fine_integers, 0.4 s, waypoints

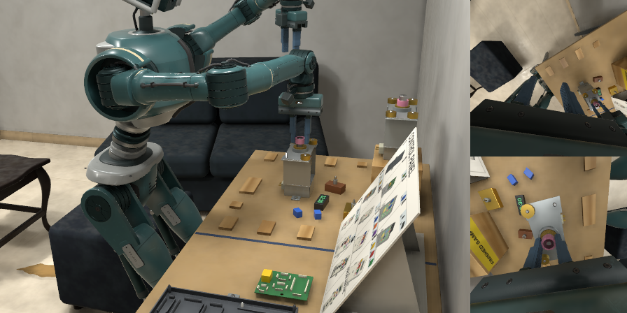R 465 -20 159, 0 1 -100, -100 2 0, 25. L 378 290 340, -1 1 -100, 70 -71 -1, 49. Base. Camera 686 -1379 649, -27 89 -37, 96 28 -3
46464,-2031,15916,-21983,22344,19,2522,37773,28969,33985,-28973,-11825,60,4917,0,0,0

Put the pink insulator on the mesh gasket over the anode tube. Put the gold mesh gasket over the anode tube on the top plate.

46464,-2031,14916,-22087,22248,32,0,37686,28962,34022,-28942,-11841,58,4917,-27,-59,4
